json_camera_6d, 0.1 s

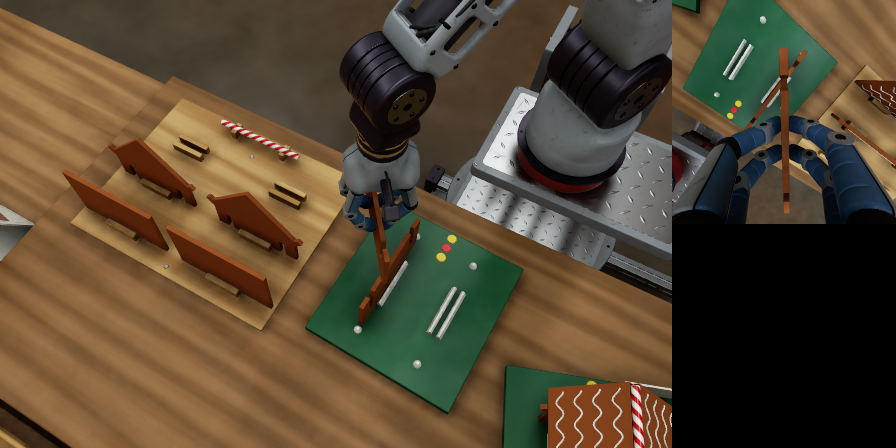R 56 -18 839, 2 50 86, -99 12 -5, 1, tips 18 -7 146, 18 10 146, -18 10 146, -18 -7 146. Base. Camera 878, -1 -49 -87
{"arm": {"position": [0.056, -0.018, 0.839], "rotation": [0.134, 0.856, -0.500, -0.991, 0.123, -0.054], "gripper": 0.001, "thumb": [0.018, -0.007, 0.146], "index": [0.018, 0.010, 0.146], "middle": [-0.018, 0.010, 0.146], "ring": [-0.018, -0.007, 0.146]}, "base": [0.000, 0.000, 0.000]}

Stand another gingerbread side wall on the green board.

{"arm": {"position": [0.098, 0.011, 0.815], "rotation": [-0.145, 0.852, -0.503, -0.989, -0.114, 0.091], "gripper": 0.000, "thumb": [0.019, 0.014, 0.134], "index": [0.018, -0.022, 0.127], "middle": [-0.018, -0.021, 0.128], "ring": [-0.018, 0.023, 0.128]}, "base": [0.000, 0.000, 0.000]}
